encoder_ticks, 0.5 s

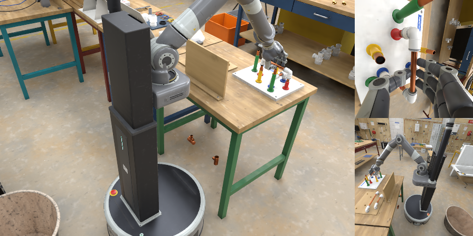R joints 15 42 12 98 -39 4 27, 794 -52 134, 60 1 -80, 80 1 60, 9, tips 0 -18 175, 30 14 178, 0 14 178, -30 15 178. Torso joints 782. Base. Camera -563 -973 936, 47 64 -62, 82 -58 2
2213,2529,2182,3168,1603,2097,2354,9,0,-18,175,30,14,178,0,14,178,-30,15,178,782,0,0,2048

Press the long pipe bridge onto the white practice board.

2191,2548,2152,3168,1614,2067,2368,0,0,8,162,30,-1,172,0,-1,172,-30,1,172,782,0,0,2048
